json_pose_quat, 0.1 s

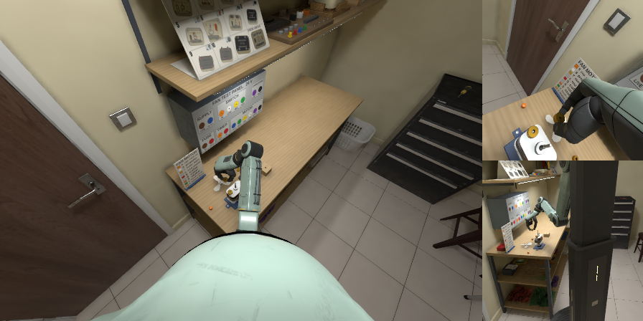R 591 126 199, 0 -1 -100, 23 97 -1, 8, tips 20 37 148, 21 75 150, 8 55 76, -14 51 67. Base. Head 5 52. Camera 105 7 978, 61 5 -79, 9 -100 0
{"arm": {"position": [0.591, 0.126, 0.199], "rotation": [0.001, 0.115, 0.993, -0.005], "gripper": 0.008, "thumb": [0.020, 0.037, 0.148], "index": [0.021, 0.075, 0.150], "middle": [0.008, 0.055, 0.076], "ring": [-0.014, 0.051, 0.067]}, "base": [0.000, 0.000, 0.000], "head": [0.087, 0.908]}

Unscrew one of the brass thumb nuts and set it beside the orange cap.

{"arm": {"position": [0.579, 0.160, 0.169], "rotation": [-0.001, 0.193, 0.981, -0.002], "gripper": 0.000, "thumb": [0.022, 0.050, 0.144], "index": [0.023, 0.061, 0.146], "middle": [0.008, 0.054, 0.076]}, "head": [0.089, 0.908]}
